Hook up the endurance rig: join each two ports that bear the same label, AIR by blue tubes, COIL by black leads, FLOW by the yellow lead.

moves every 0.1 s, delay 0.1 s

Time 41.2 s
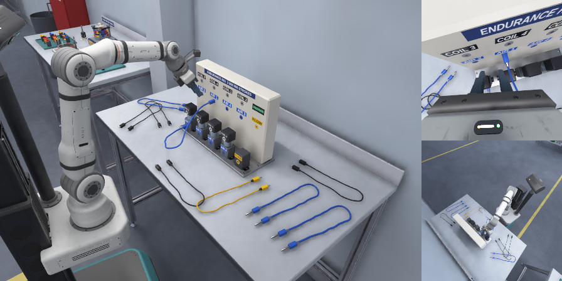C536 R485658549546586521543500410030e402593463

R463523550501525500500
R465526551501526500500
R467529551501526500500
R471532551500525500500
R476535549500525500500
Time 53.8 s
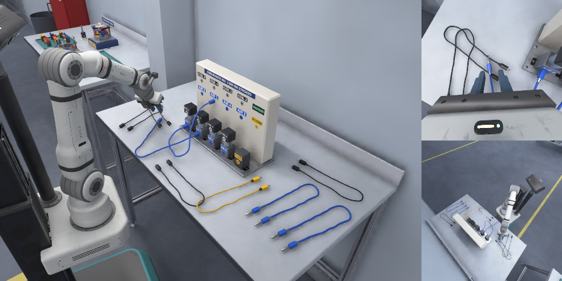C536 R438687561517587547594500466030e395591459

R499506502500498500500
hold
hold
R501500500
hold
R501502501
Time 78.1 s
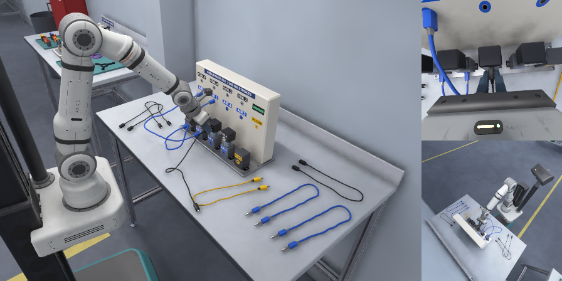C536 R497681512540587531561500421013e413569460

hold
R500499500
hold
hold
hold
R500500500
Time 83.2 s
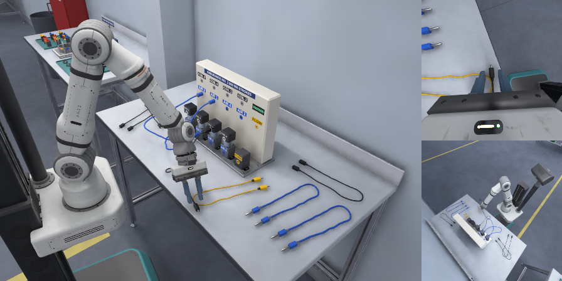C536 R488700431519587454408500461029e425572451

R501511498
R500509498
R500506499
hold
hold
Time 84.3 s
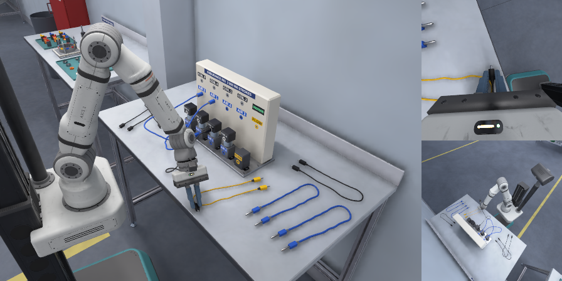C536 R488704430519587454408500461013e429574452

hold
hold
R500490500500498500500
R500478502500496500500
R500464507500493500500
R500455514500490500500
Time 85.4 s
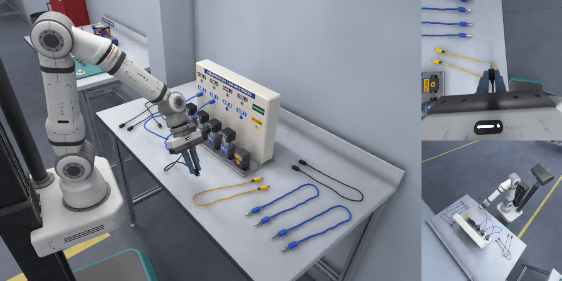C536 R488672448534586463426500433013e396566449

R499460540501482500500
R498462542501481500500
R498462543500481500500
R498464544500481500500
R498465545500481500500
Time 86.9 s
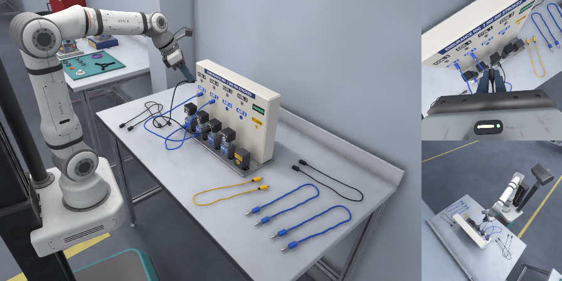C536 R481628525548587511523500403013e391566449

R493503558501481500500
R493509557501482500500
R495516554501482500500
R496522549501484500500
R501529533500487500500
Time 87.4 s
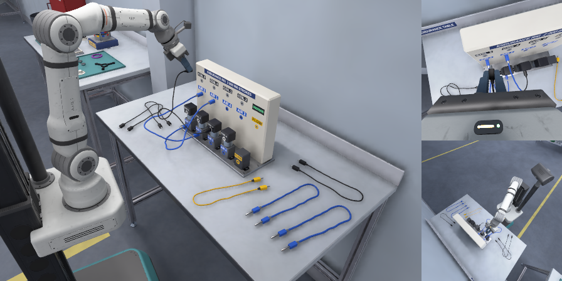C536 R478632551543587525551500414013e399567459

R506533516500491500500
R510530499501494500500
R511523492501496500500
R509514492
R506507495
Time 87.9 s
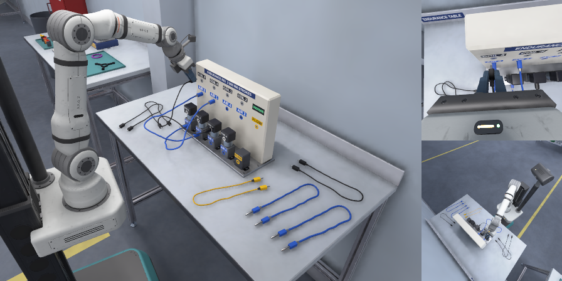C536 R482647555539587531562500421013e404568466

R503502499
hold
R501500500
hold
hold
hold
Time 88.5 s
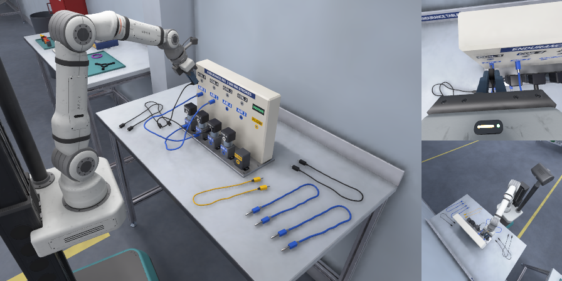C536 R483648555539586531562500421013e405569467

hold
R502500501
R503501503
R504501504
R505501504
R505500503
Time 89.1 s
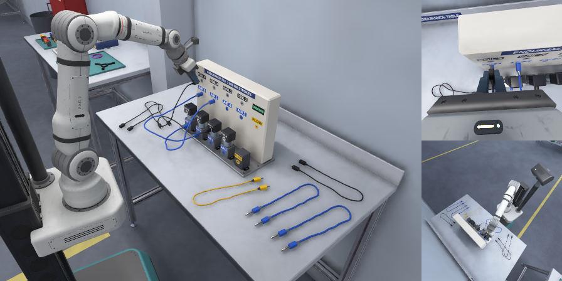C536 R485648556539587531562500421013e407569468

R505500503
R504500504
R504500503
R503500502
hold
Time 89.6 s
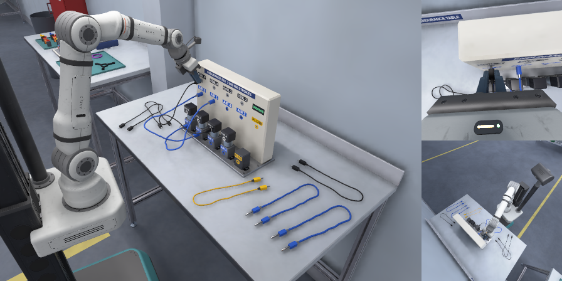C536 R487648558539587531562500421013e408570470

hold
R506500504
R509500507
R511500508
R512500509
R512500509
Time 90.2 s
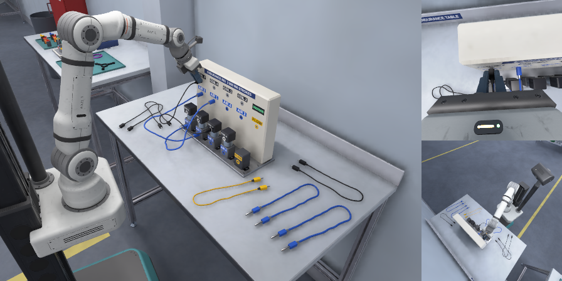C536 R488648559538588530562500421013e410571472

R512500509
hold
hold
R507500505
R502500501
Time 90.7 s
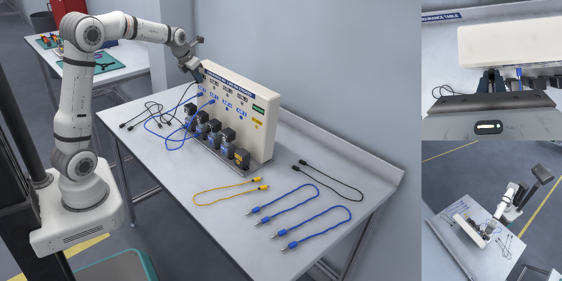C536 R488648559537588529561500421013e410571472

R501500500
R500499499
hold
R500499499
hold
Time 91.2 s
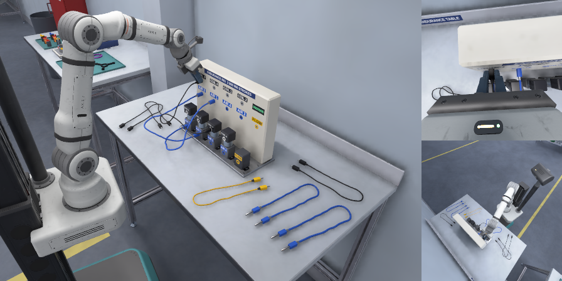C536 R488648559539587531562501421013e409570471

hold
R500499499500500500517
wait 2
R499497498
R495491497500501499500
R491482493500503499500
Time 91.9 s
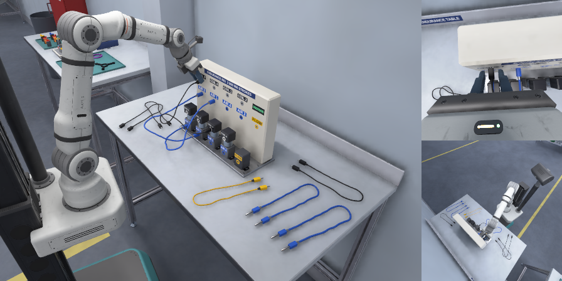C536 R488647558539587531562500421030e409570470

R483475486500507500500
R477473480500511500500
R468480473500517499500
R461488466500523498500
R455493461500528498500
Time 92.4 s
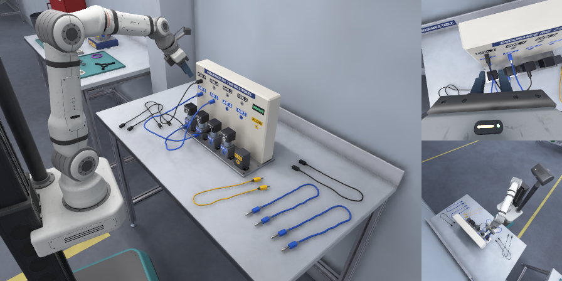C536 R476637548546586523544500410030e400567461

R452495458500531498500
R451496457500531498500
R451496457500531498500
R451496457500531498500
R451496459499530498500
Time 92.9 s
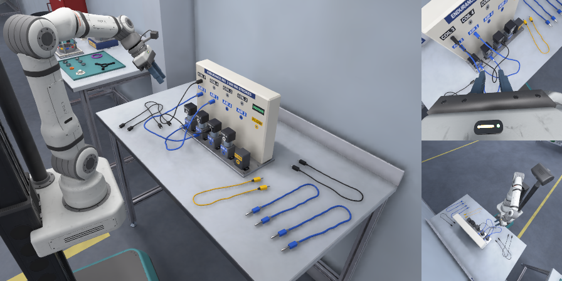C536 R449633524555583493486501401030e388566442

R456497463499527499500
R463497469499523500500
R473498477499517500500
R482499485499511500500
R491501492499506500500
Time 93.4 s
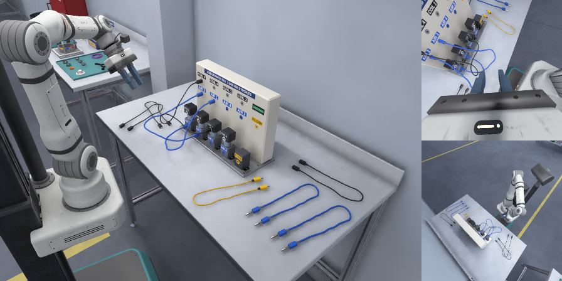C536 R432632510551582474453501412030e388566435

R498502497
hold
R501501500
hold
R500500500
hold
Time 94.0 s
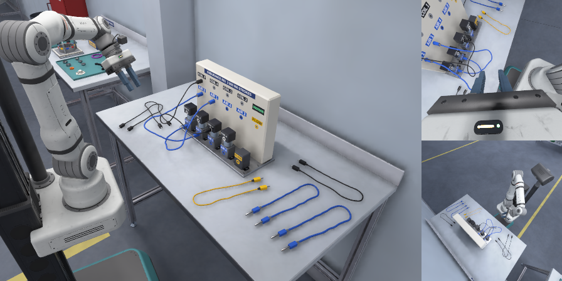C536 R431633509550582472451500413030e388566435

R500503500e500503501
R500509500e500509501
R500516500e500516500
R500521500e500520501
R500525500e500521501
R500525500e500521501
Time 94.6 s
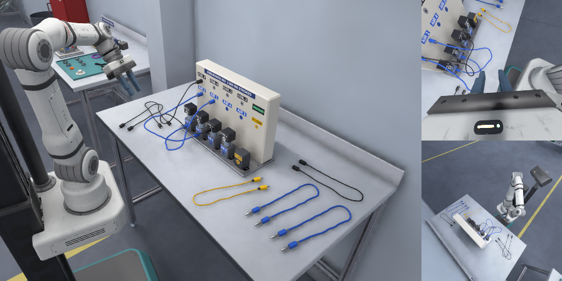C536 R431640509550582472451500413030e388574435

R500523500e500521501
R500521500e500521501
R500519500e500521500
R500520500e500521500
R500521500e500521500
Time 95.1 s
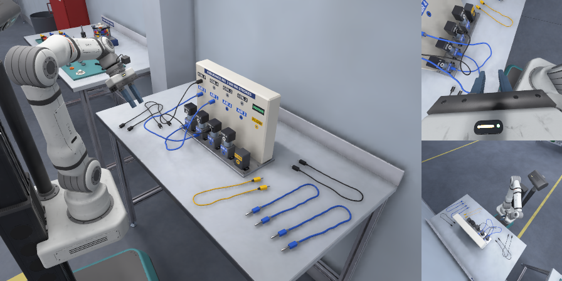C536 R431652509550582472451500413030e388585436

R500521500e500521500
R500521500e500521500
R500520500e500521500
R500520500e500521500
R500520500e500521500
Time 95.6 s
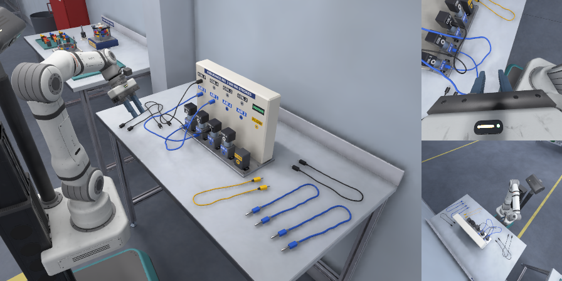C536 R431663509550582472451500413030e388596436

R500520500e500521500
R500519500e500521500
R500515500e500521499
R500509500e500516499
hold
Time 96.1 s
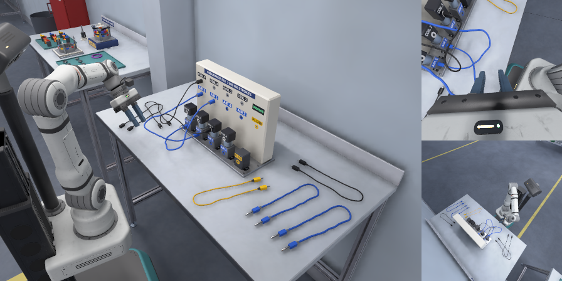C536 R431672509550582472451500413030e388606435

R500501500
hold
hold
hold
B500500499
B500500495
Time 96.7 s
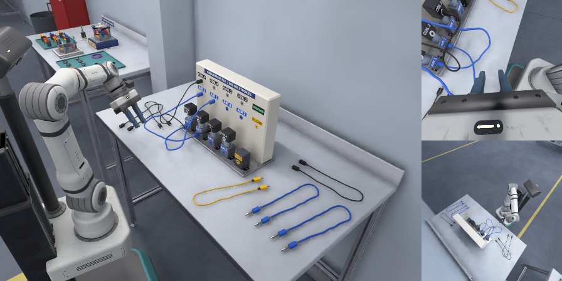C536 R431673509550582472451500413030e388606435

B499500488
B499500478
R500500499 B499500468
B498500459
B497500449
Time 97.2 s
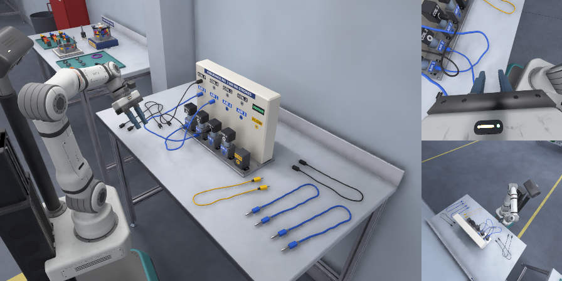C536 R434673507549582470447500415030e387606435

R500500500 B497500440
B497500431
B497501423
B496501416
R501500499 B496501408
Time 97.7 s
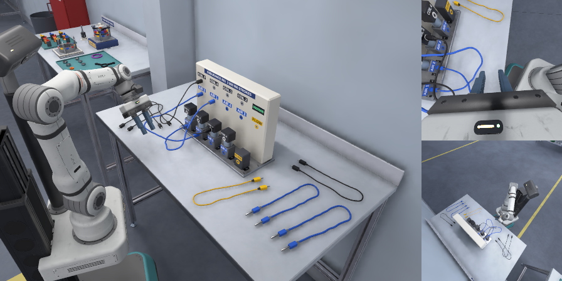C536 R442673496543582463435500424030e385606432

B496502402
R500500500500501500500 B496501396
B495503391
B495503388
R500500499 B496502385
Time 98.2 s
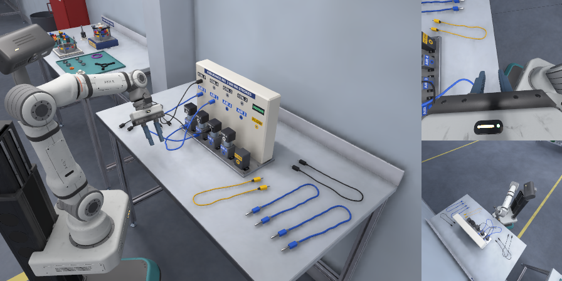C536 R452673476532582452417500445030e381606430

B495505384
B496504382
B498502382
B495507384
B496504388
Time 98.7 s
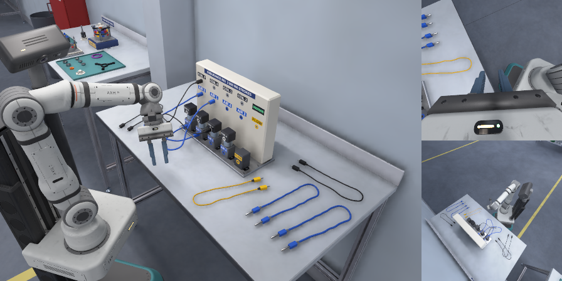C536 R457673447513582444402500478030e374606428

B497502390
B495506393
B498502399
B498503400
B497506403
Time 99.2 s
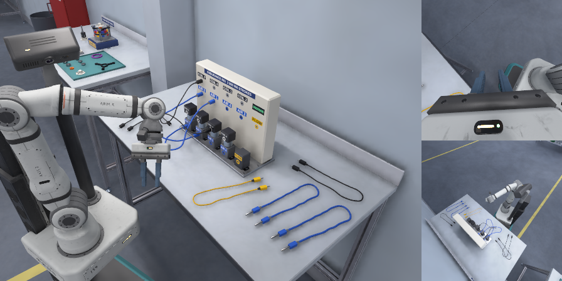C536 R454673419496582443400500507030e369606427

R500500503 B499501410
B498504412
B497504416
B500501423
B499504427
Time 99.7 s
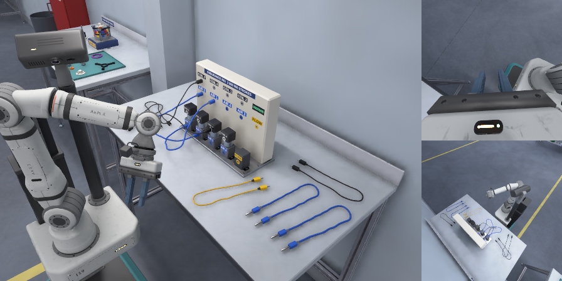C536 R445673401482582446405500531030e364606430

B499503433
R500500499 B499503439
B499504446
B500503456
B500503463
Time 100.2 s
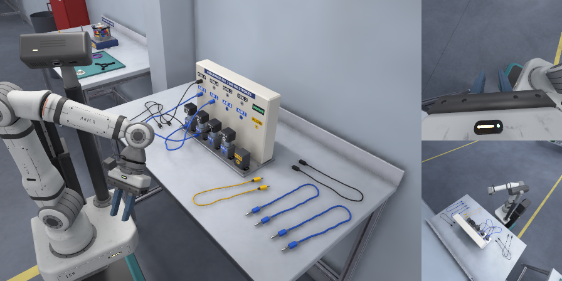C536 R437673391474582449411500546030e362606431

R500500501500499500500 B500504471
B500503479
B501504489
R501500501 B505504501
B510504514
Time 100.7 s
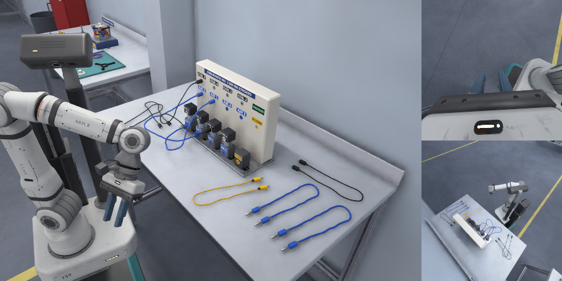C536 R434673387471582450413500550030e360606431

B515504529
B520504542
B525504554
R501501500 B530504561
B533504569
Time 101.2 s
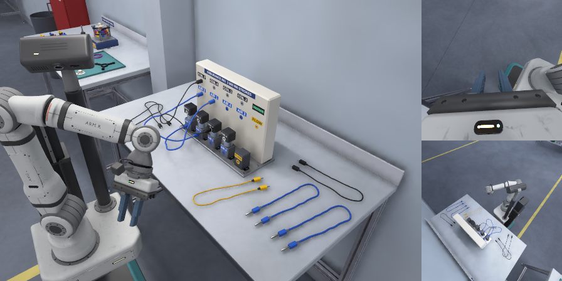C536 R447673387478582447407500538030e369606421

R501500501 B536504577
B538504584
B541505593
B542505599
B542505603
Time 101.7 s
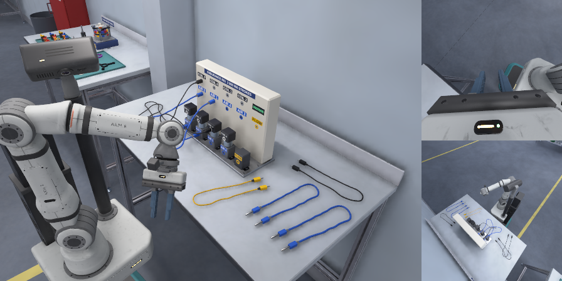C536 R469673392491582444401500516030e382606409

B542506604
B543508603
B540506599
B539508596
B539510587
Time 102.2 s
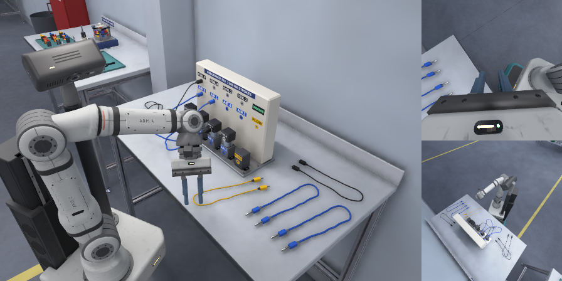C536 R493672410511582444402500481030e409606395

B534506574
B531508566
B527508555
B522506544
B519508532
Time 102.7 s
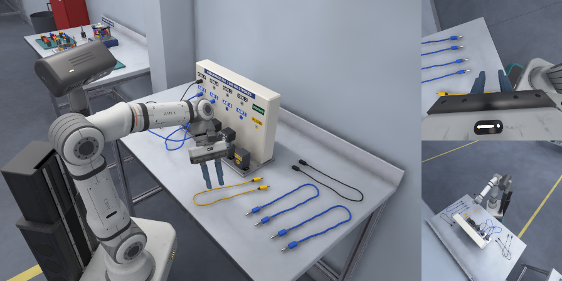C536 R504672424524582448409500459030e426606391

B514508520
R500500498 B508507512
B504508506
hold
hold
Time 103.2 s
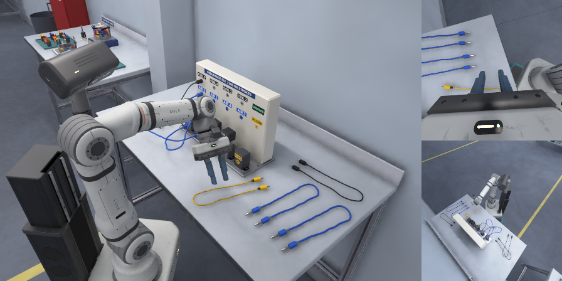C536 R508673427525582449410500455030e430606390

hold
hold
hold
R505502498500506500500 B500500500
R511505496500512500500
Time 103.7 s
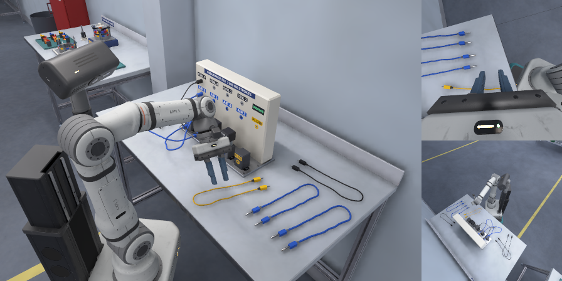C536 R508673427525582449410500456030e430606390

R518508495499518500500
R521509494499523500500
R525512493499528500500
R528513493499530500500
R529513493499531499500
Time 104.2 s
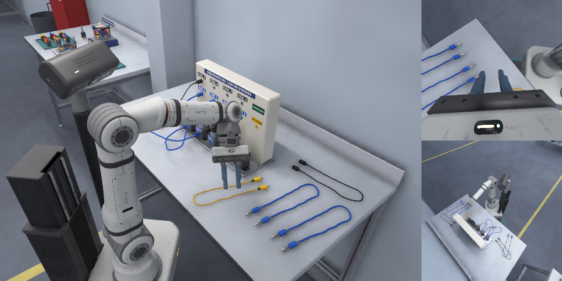C536 R520679424499581442400499500030e447606405

R529513493499531499500
R529513494499532500500
R529513495499532500500
R529513495499531500500
R529512495499531500500
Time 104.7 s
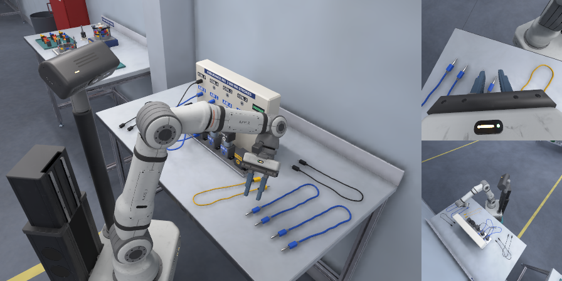C536 R534685421470581449414500550030e467611413

R528512496500529501500
R525511496500526500500
R519508497499520500500
R512505498499513500500
R505503499500507500500
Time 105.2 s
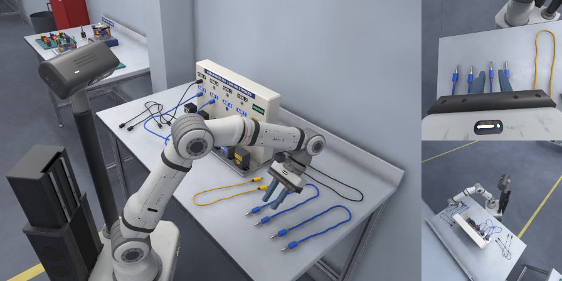C536 R546690419450580467445500583030e488620414

R500502499
hold
R499500500
hold
hold
